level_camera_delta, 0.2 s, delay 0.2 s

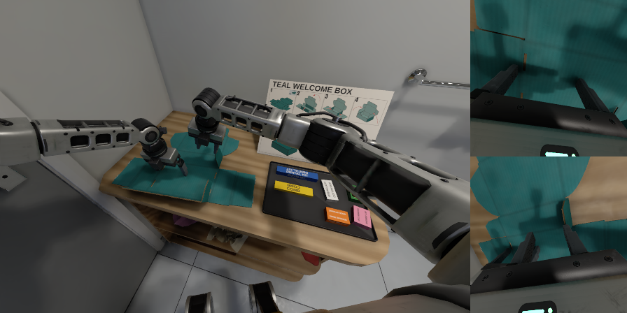R -103 394 429, -15 96 24, 96 20 -19, 54. L -250 475 388, 3 99 13, 98 0 -21, 110. Base. Head -8 46. Camera 492, 0 72 70, 100 0 0

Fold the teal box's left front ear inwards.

R492509446489499482503 L446421504499506502492 B500500500 E499499
